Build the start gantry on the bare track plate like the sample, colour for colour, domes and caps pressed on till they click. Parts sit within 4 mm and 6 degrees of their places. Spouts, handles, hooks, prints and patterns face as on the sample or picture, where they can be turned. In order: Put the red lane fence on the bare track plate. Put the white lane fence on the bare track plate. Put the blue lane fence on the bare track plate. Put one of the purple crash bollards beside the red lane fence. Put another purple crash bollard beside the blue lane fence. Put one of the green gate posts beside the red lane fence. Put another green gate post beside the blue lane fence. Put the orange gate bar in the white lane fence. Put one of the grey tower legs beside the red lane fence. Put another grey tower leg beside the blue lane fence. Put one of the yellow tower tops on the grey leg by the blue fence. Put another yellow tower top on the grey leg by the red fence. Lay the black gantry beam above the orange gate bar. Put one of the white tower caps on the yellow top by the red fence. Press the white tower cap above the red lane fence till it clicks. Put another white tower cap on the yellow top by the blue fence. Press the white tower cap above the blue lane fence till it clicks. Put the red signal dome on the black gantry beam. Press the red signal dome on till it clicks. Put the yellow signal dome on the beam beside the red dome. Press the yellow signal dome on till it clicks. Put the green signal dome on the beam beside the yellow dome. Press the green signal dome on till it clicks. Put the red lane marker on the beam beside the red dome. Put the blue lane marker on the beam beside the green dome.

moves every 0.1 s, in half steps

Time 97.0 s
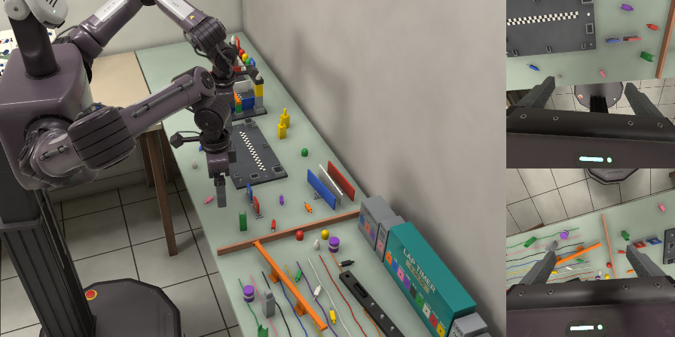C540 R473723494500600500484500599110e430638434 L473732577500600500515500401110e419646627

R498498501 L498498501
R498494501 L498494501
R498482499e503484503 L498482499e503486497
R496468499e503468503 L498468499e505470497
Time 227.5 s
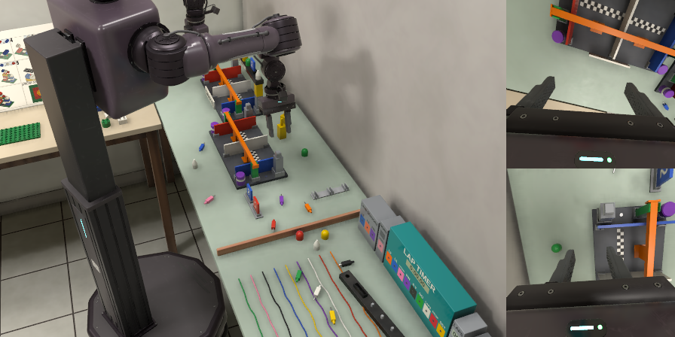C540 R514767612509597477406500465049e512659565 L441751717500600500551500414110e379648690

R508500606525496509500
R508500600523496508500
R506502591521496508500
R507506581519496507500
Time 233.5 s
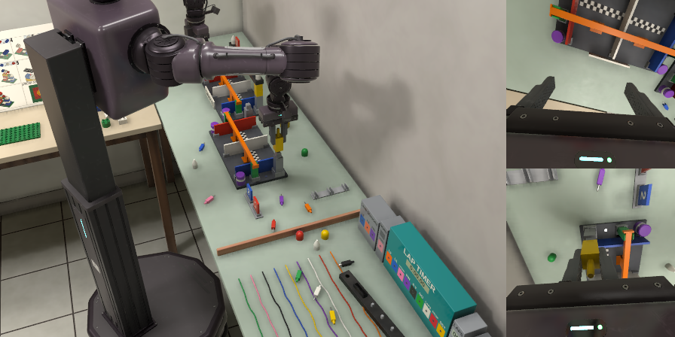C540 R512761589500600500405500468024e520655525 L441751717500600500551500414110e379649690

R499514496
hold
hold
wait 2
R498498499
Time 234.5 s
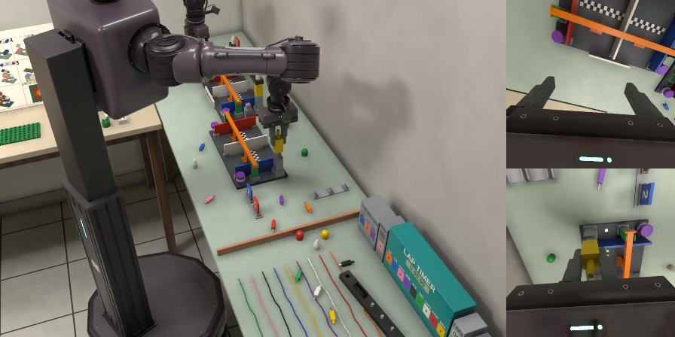C540 R512762590500600500405500468024e520655526 L441751717500600500551500414110e379649690

R499502498
R499506498502502501500
R499508498
R499510498
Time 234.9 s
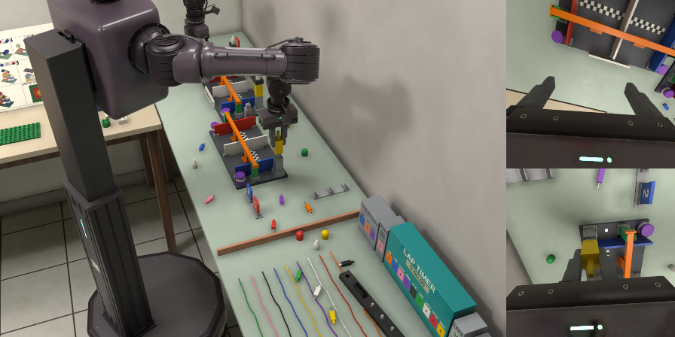C540 R512764590500600500405500468024e520656526 L441751717500600500551500414110e379649690

R499514498
R499516498
R499518498
R499520498e500506515
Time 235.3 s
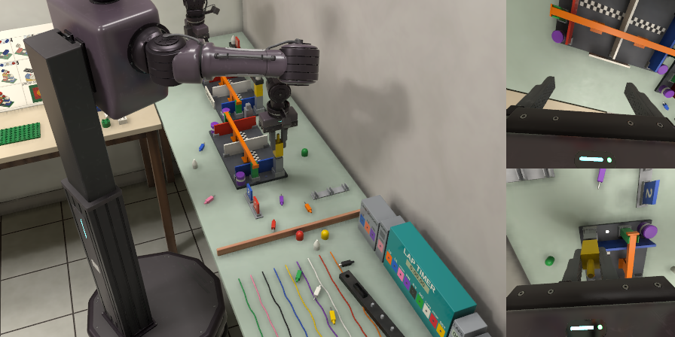C540 R512767590500600500405500468024e520658527 L441751717500600500551500414110e379649690

R499518498e500506515
R499516498e500504515
Re500508508
R499512496500500500500
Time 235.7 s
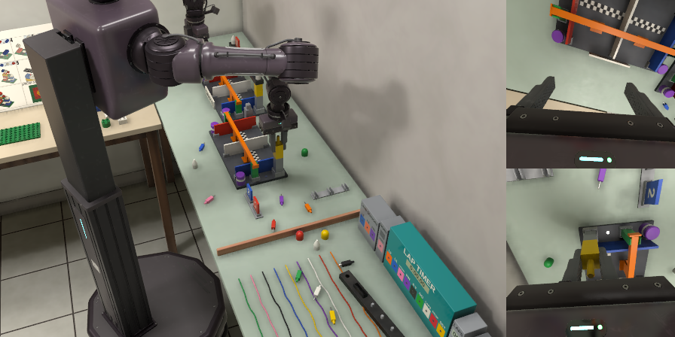C540 R512768590500600500405500468024e520658528 L441751717500600500551500414110e379649690

hold
hold
R499506496500500500525
R499502498
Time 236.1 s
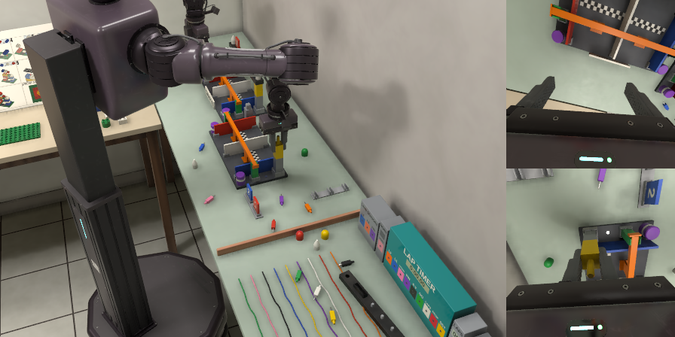C540 R512768590500600500405500468024e520658528 L441751717500600500551500414110e379649690

R499500498
hold
hold
R499494498
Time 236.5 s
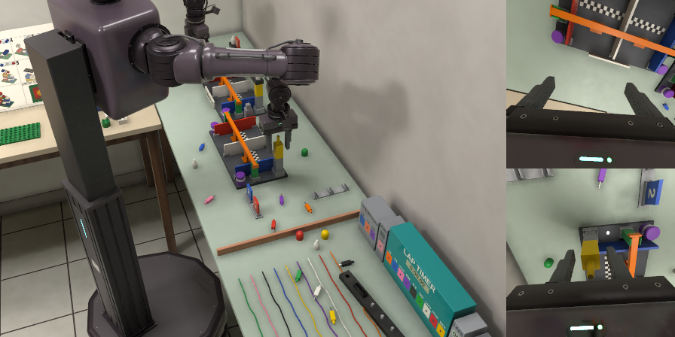C540 R512768590500600500405500468049e520658528 L441751717500600500551500414110e379649690

R499480498
R498466499
R498452501500498500500
R500440506498492499500
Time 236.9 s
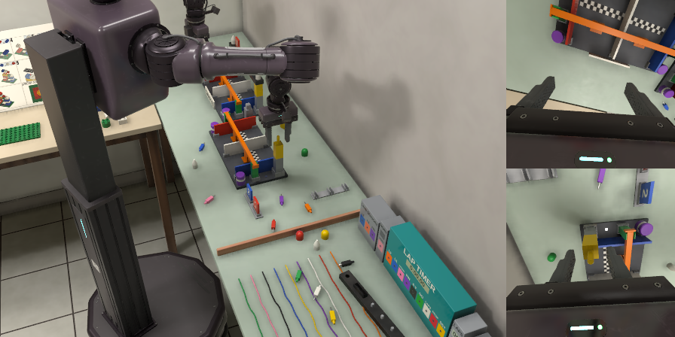C540 R512760590500600500406500467049e520655526 L441751717500600500551500414110e379649690

R502442517496482499500e500468523
R502452530495472496500
R505470536493468496500
R506486539493466496500
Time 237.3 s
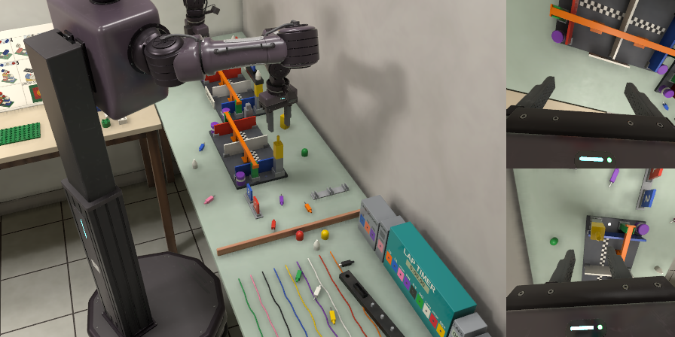C540 R513751597503600496415500448049e520649533 L441751717500600500551500414110e379649690

R505496541495464496500
R504500538495464496500
R505504536495464495500
R506506539496464493500
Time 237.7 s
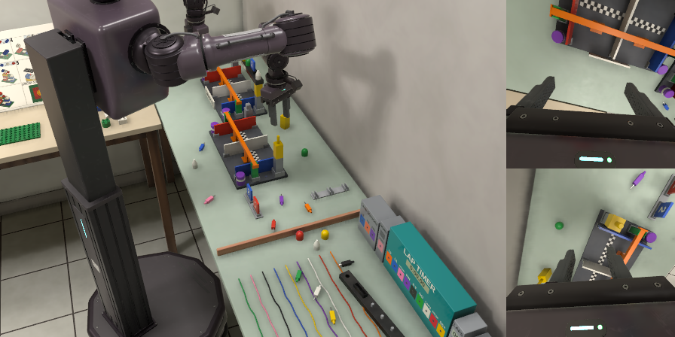C540 R514752607508599493433500426049e519648545 L441751717500600500551500414110e379649690

R506508539496464493500e486498558
R506508539495466495500e482494559
R506508539496466493500
R505508541498464493500
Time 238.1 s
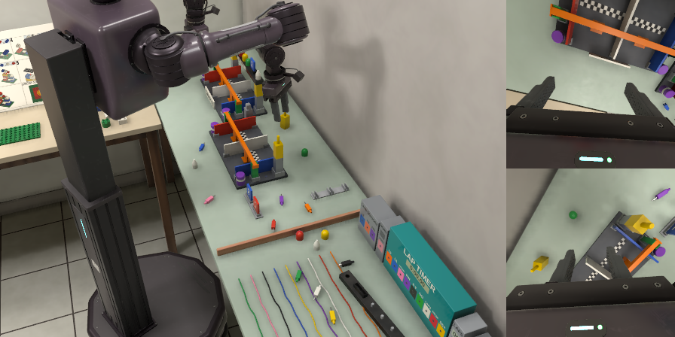C540 R516754616515599493456500410049e515647557 L441751717500600500551500414110e379649690

R505508541498464493500
R506510537498464493500
R506510539500464492500
R505510541500466492500e485516531
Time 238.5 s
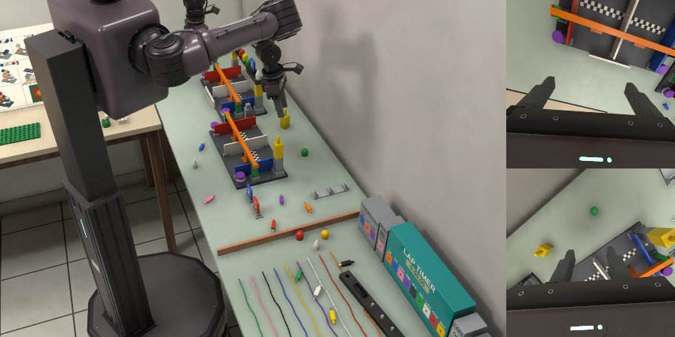C540 R517756626522597496482500402049e511648566 L441751717500600500551500414110e379649690

R507510541500466492500e485524531
R507512541500464492500
R505512541500464492500
R505510541502464492500e487520523
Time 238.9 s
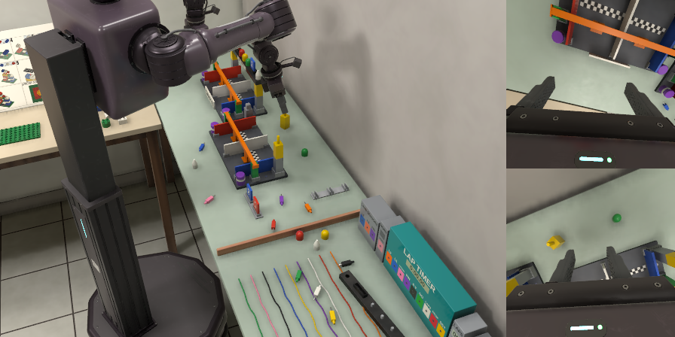C540 R519759636528596503510500401049e508651572 L441751717500600500551500414110e379649690

R505512541502464494500e491528516
R505514541502466492500
R505514541504466493500
R503512542504464493500e491524512 Le511506499
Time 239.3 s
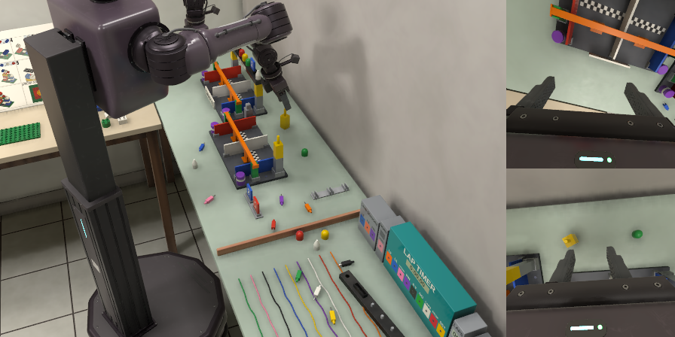C540 R520762646531594512536500407049e506654575 L441751717500600500551500414110e379648690

R503514540504464493500e491526512
R504516538504466493500e491530512
R503516536504470495500e492532508
R502518530503474497500
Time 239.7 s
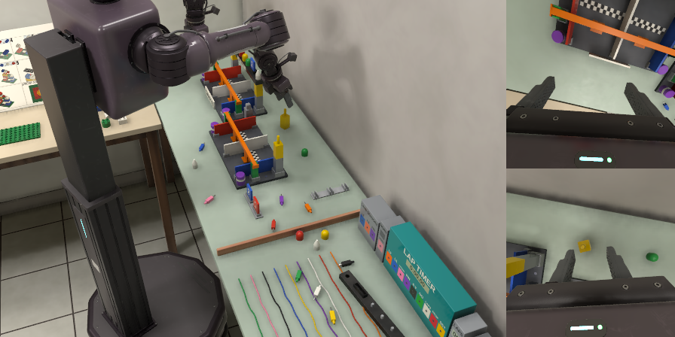C540 R521766655531592522558500419049e505660577 L441751717500600500551500414110e379649690

R503518526505478497500
R501520519505482497500e492526508
R499522510503490497500e493534502
R499522504502496499500
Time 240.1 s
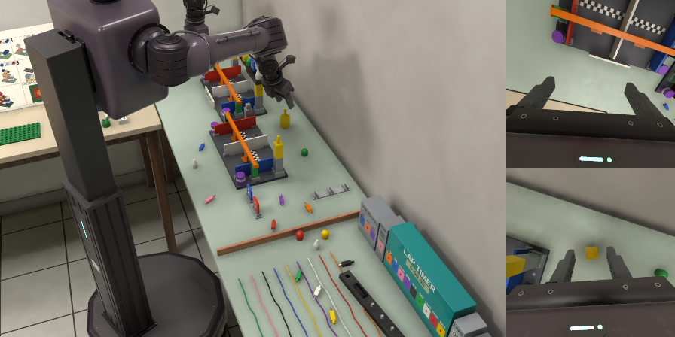C540 R521772659530591527567500426049e503665577 L441751717500600500551500414110e379649690

R501512498500498500500
hold
hold
hold
R499498498
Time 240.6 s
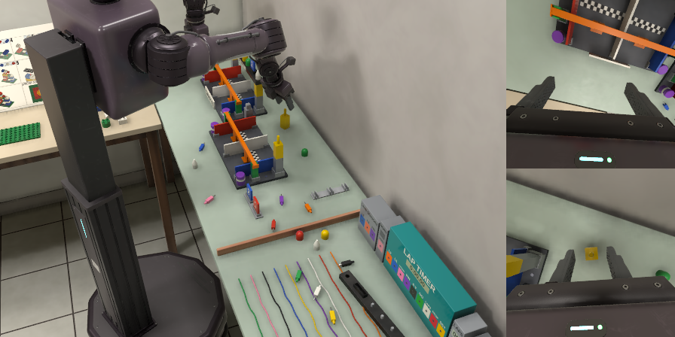C540 R521773659530591527568500426049e503666578 L441751717500600500551500414110e379649690

R499506498
R497518495
R499530496
R499540496
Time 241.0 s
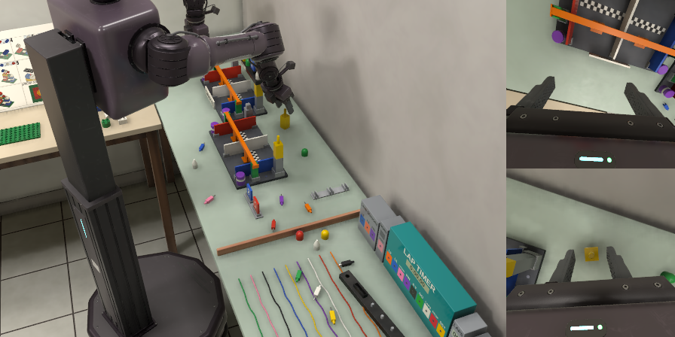C540 R521778659530591527567500426049e502669578 L441751717500600500551500414110e379649690

R499544496
R499542498502500501500
R499532498e480538505
R499524496e483534502
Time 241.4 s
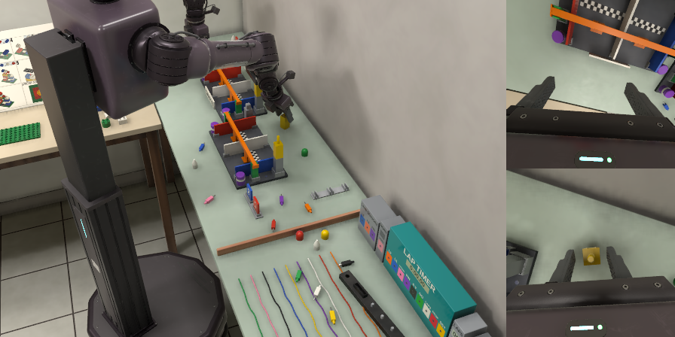C540 R521787660530591528567500426049e498677579 L441751717500600500551500414110e379649690

R499514496e487524503
R499504496
hold
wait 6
R499498496500500500464
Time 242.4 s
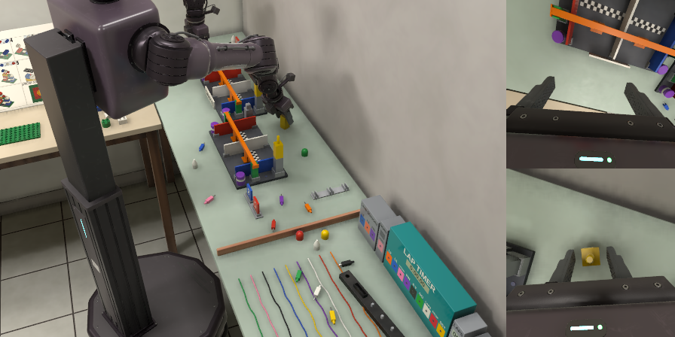C540 R521788659530591528567500426049e497679579 L441751717500600500551500414110e379649690

hold
hold
hold
hold
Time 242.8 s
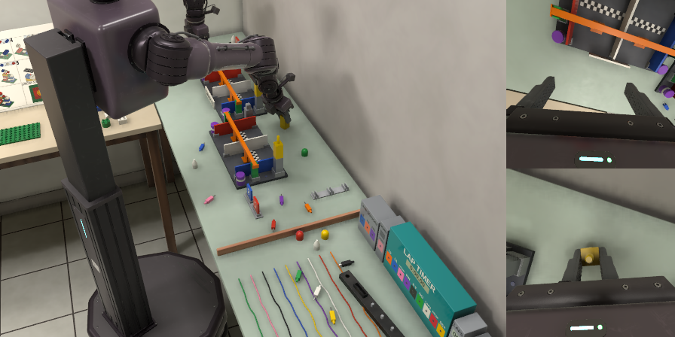C540 R521788659530591528567500426024e497679579 L441751717500600500551500414110e379649690

hold
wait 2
R499486496
R499472496
R493460496500502500500
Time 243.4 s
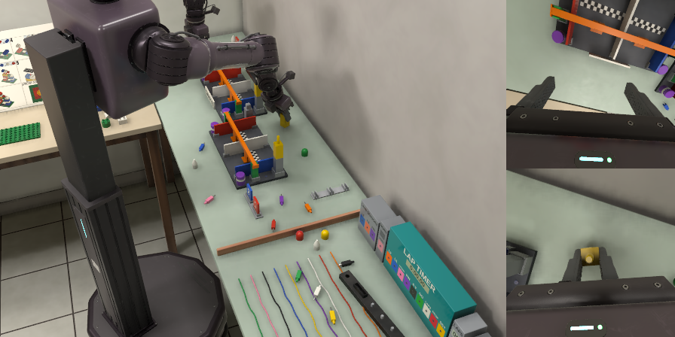C540 R521785659530591528567500426024e499677578 L441751717500600500551500414110e379649690

R485452496500506500500
R471442498500512500500
R457438499500516500500
R444436499500520500500
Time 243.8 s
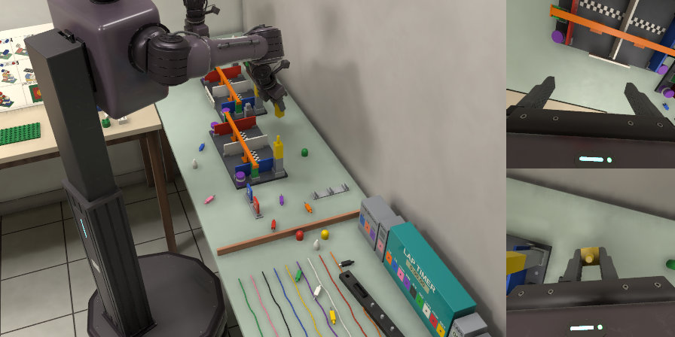C540 R515773659532591526561501421024e502671578 L441751717500600500551500414110e379649690

R436434499500524500500
R434440498498524499500
R434448498498524499500
R436462499500524500500
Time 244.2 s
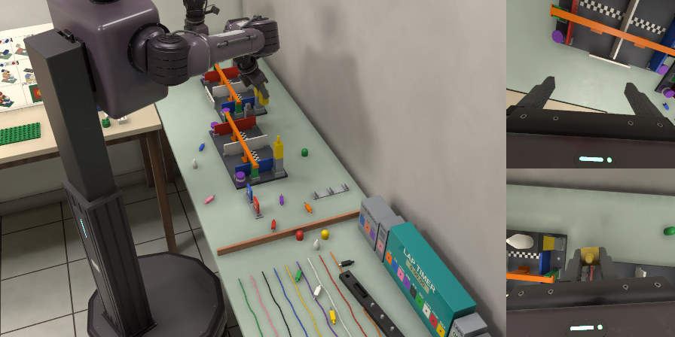C540 R500760660536591519546500411024e499667582 L441751717500600500551500414110e379649690

R442476499500522500500
R452494499499518502500e461500535
R463508500500514500500e465506528
R478514498500508500500
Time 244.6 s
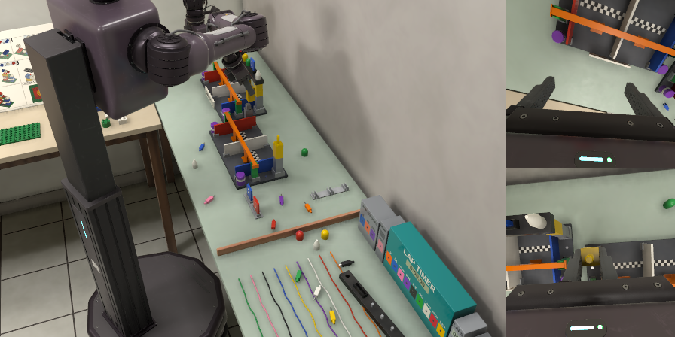C540 R490758661538591514533500405024e491667589 L441751717500600500551500414110e379649690

R491516495
R497512495
hold
hold
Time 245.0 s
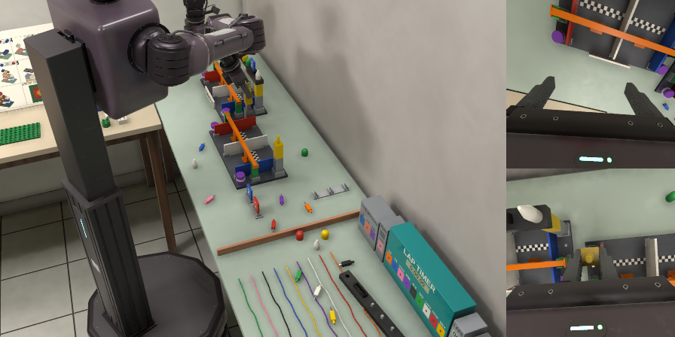C540 R488761660538591513531500405024e490669589 L441751717500600500551500414110e379649690

hold
R499500498
R499504498
R499506498
R499508498
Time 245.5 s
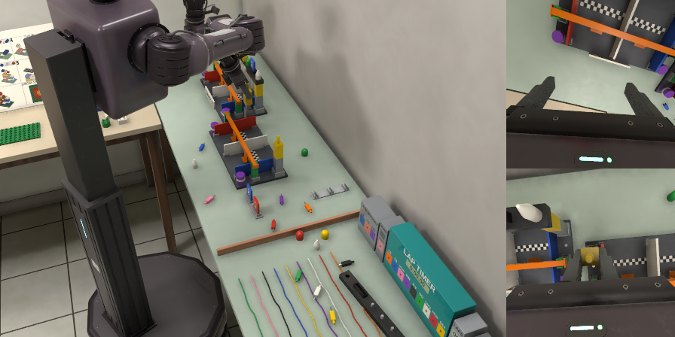C540 R488762661538591513532500405024e490670589 L441751717500600500551500414110e379649690

R499514496
R499516496
R501516496
R501520496
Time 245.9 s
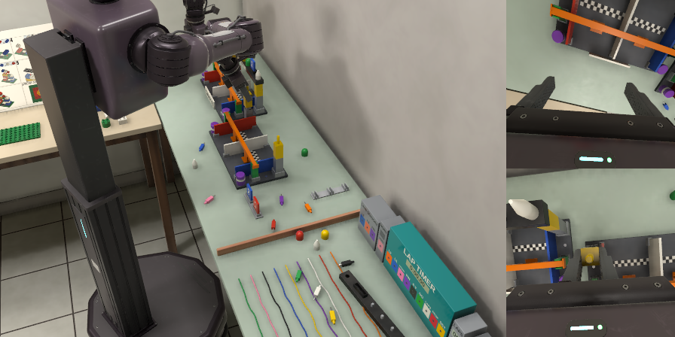C540 R488765661539591513532500405024e489671590 L441751717500600500551500414110e379649690

R501520496
R501518496
hold
R499508496
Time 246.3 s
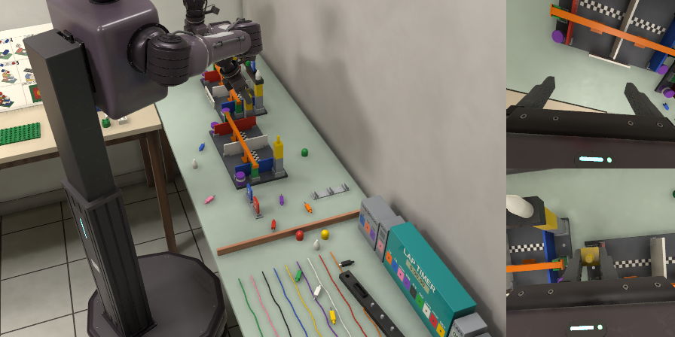C540 R488767661539591513532500405024e488672590 L441751717500600500551500414110e379649690

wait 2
R501504496500502500527
R501500496
R499498496
hold
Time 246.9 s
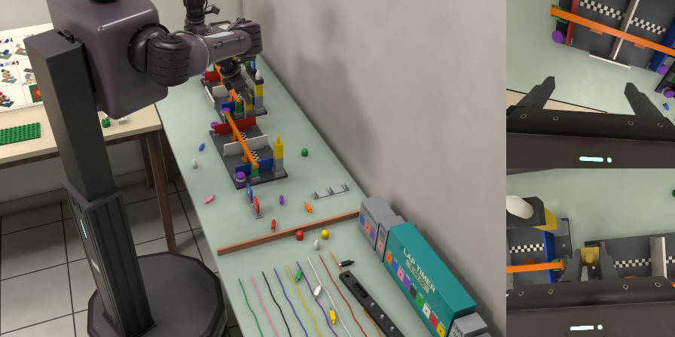C540 R488767661539591513531500405030e488672590 L441751717500600500551500414110e379649690

R501496496
R499492496
R499482496
R501468496
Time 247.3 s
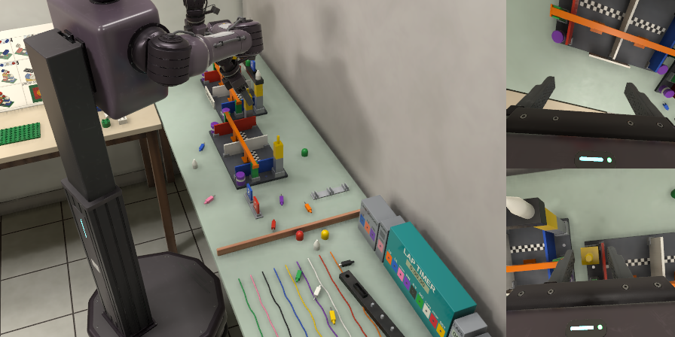C540 R488766660539591513531500405051e489672590 L441751717500600500551500414110e379649690

R502450494
R504440486500502500500
R512438464500506500500e526448488
R523442438500510500500e537430477
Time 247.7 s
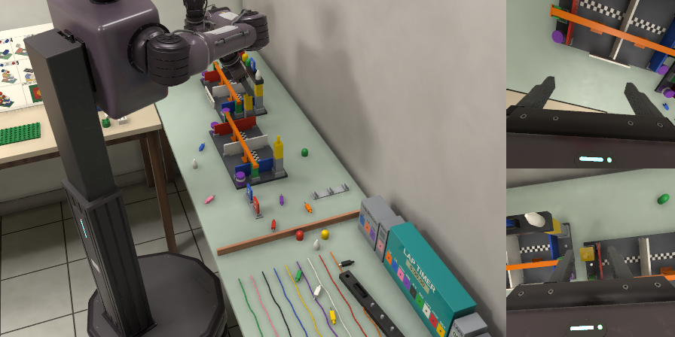C540 R489754657539591512529500404051e494664587 L441751717500600500551500414110e379649690

R533458416500514500500e542424468
R537476402500518500500e538428461
R540488399500520500500e535440456
R541496397498520501500e532448453
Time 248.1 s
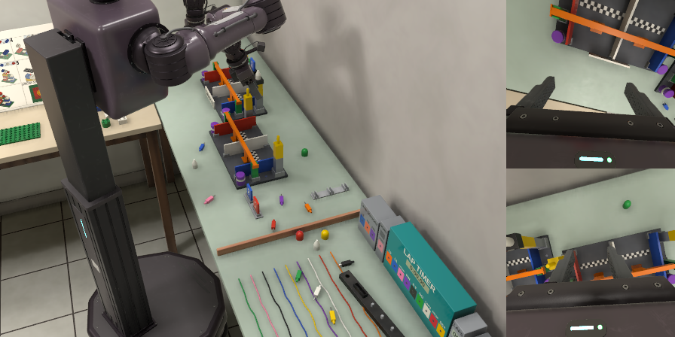C540 R498747638540591508517501401051e503648578 L441751717500600500551500414110e379649690

R539500397498520501500e530460450
R538502398500520500500e532474444
R538504398500518500500
R538506398498518499500
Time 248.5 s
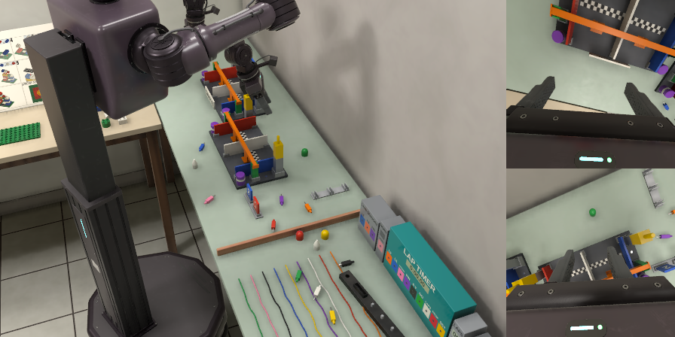C540 R506748615541591502502501400051e511641565 L441751717500600500551500414110e379649690

R538508398498520499500
R538508398500518500500
R538508398500518500500
R538508400500518500500
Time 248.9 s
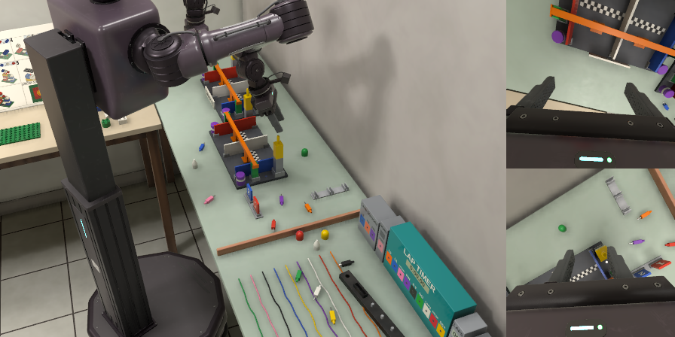C540 R515750593540591495487501401051e518641546 L441751717500600500551500414110e379649690

R538510400500518500500
R538512398498520499500
R538512400498520499500e502520401
R537512402500518500500e494532386
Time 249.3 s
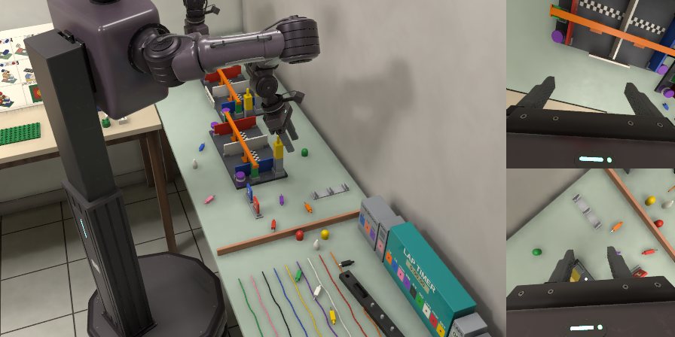C540 R524752571539591489473500404051e519644524 L441751717500600500551500414110e379649690

R536512400500518500500e483542381
R536512400500518500500e472542384
R536512400500518500500e463536392
R535512402500518500500e454530402
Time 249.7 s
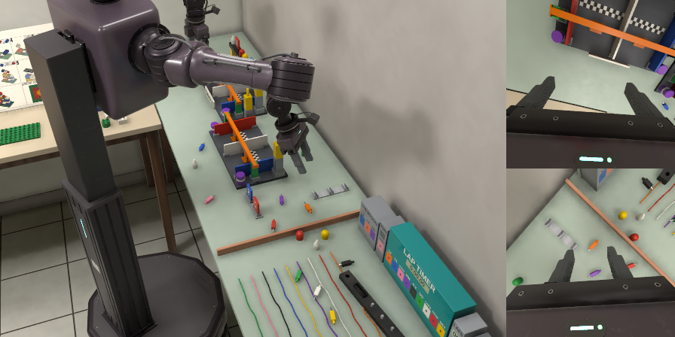C540 R532755549537592484460500408051e513653497 L441751717500600500551500414110e379649690

R537514402500520500500e449528413
R538514400498520499500e449522428
R535514402498518499500e452512441
R535514402501518498500
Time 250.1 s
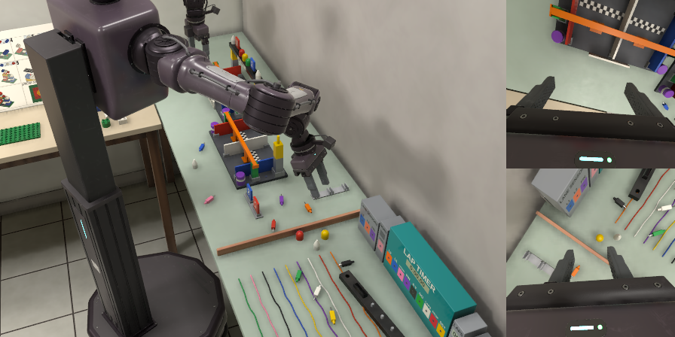C540 R541759527534592478447499415051e501657480 L441751717500600500551500414110e379649690

R535514404501518498500
R535514404500518500500
R535516404500518500500
R535516404500518500500e478504483
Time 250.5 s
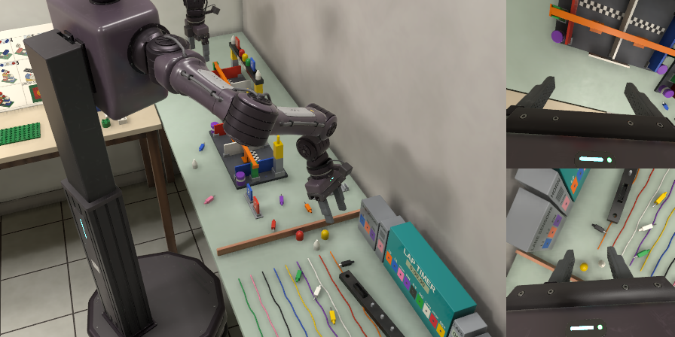C540 R549763505530592474435500424051e492657472 L441751717500600500551500414110e379649690

R534516406501518498500e484506489
R534518406501520498500e495502496
R533520403500520500500
R534518406500518500500
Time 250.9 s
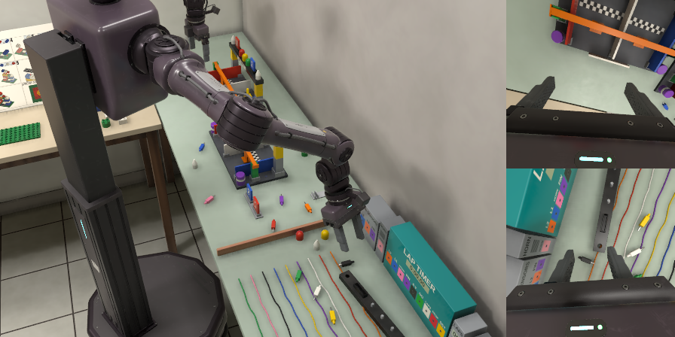C540 R558767484526592470425500434051e490658470 L441751716500600500551500414110e379649690

R532522405498518499500
R534522408498518499500
R533524411500516500500
R529528417501516498500
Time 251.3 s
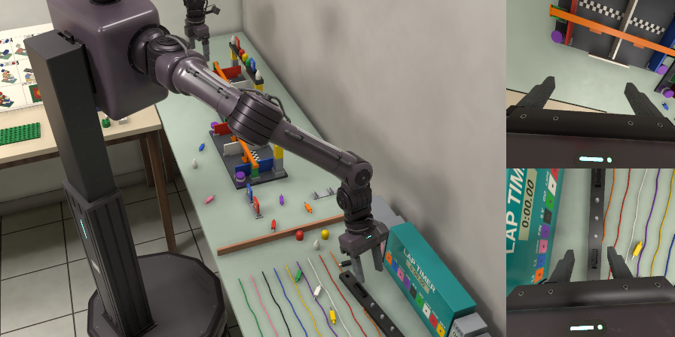C540 R566773463521592466417499445051e496658475 L441751716500600500551500414110e379649690

R525532426499516498500
R521532437498512499500e536536549
R515534454500508500500e530546543
R505538468500506500500
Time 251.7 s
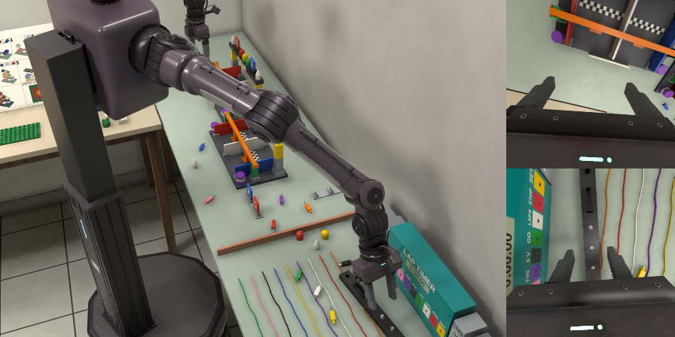C540 R571781449518592464412499453051e504665485 L441751717500600500551500414110e379649690

R504530486
R499522496
R496510499
hold
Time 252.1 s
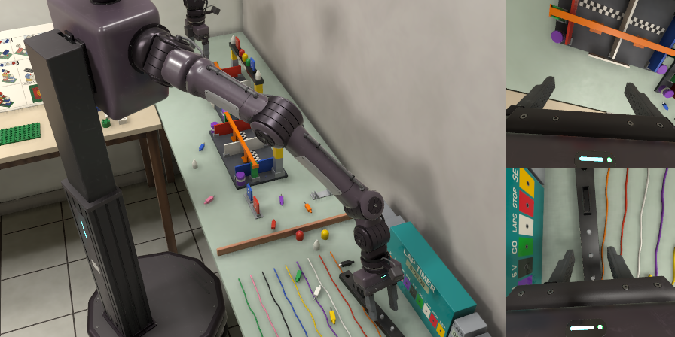C540 R572787447518592464411500454051e506671489 L441751716500600500551500414110e379649690

hold
R498498499
hold
hold
hold
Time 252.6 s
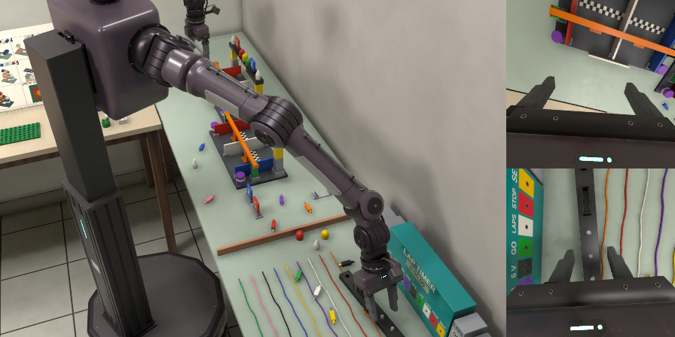C540 R572787447518592464411500454051e506671489 L441751716500600500551500414110e379649690

hold
R495496503
R495496505
hold
hold
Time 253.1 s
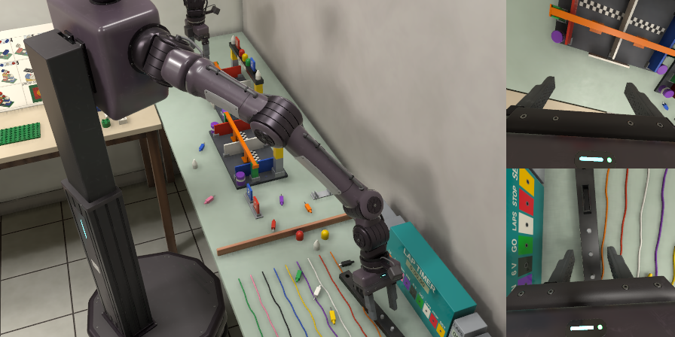C540 R572787447518592464411500454051e506671489 L441751716500600500551500414110e379649690

R498508499
R499520498501502498500
R499526502
R498526501500500500500
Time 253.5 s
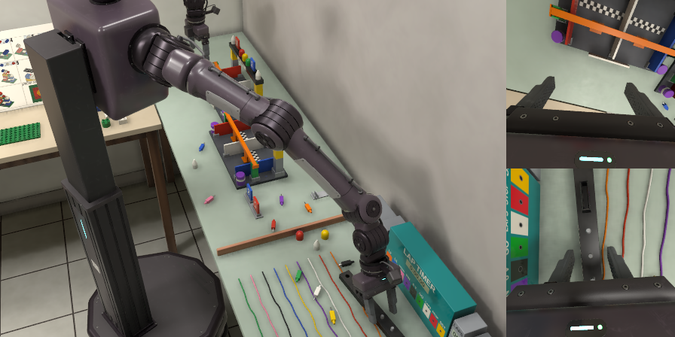C540 R572791447519591464411500455051e507675492 L441751716500600500551500414110e379649690

R496522501
R496514499
R498506501
hold
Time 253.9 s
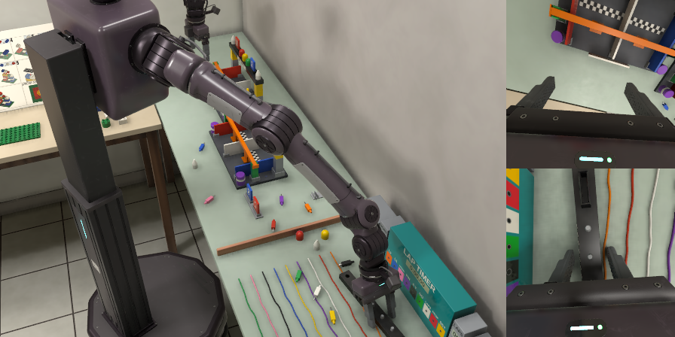C540 R572795447518592464411500454051e506680495 L441751716500600500551500414110e379649690

hold
R498496501500500500468
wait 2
R496498499
hold
